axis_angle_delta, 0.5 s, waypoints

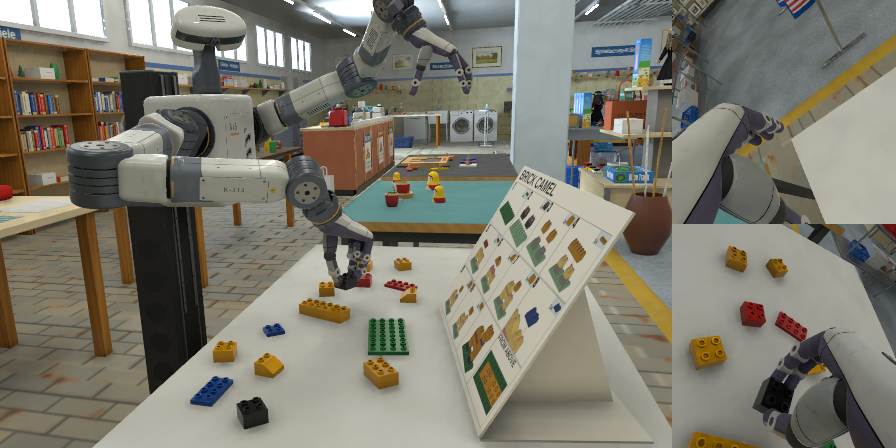R 476 -328 63, 0 0 -100, 53 85 0, 25, tips 15 27 124, 24 67 125, 6 67 125, -10 42 56, -22 42 51. L 629 -11 408, 0 0 -100, -100 0 0, 96, tips 15 12 123, 21 -106 124, 4 -106 125, -13 -107 122, -28 -104 102. Base. Camera 715 -1287 383, -25 94 -22, 97 25 -4

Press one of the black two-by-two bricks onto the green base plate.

right position: 6.2 -6.1 -0.1; rotation: -0.01 -0.01 -1.00 30.6; gripper: 1.1; thumb: 0.4 3.4 -1.4; index: -0.3 -2.0 -0.7; middle: -0.1 -1.7 -0.7; ring: 0.0 0.0 0.0; little: 0.0 0.0 0.0
left position: 0.0 0.0 0.0
base: 0.0 0.0 0.0
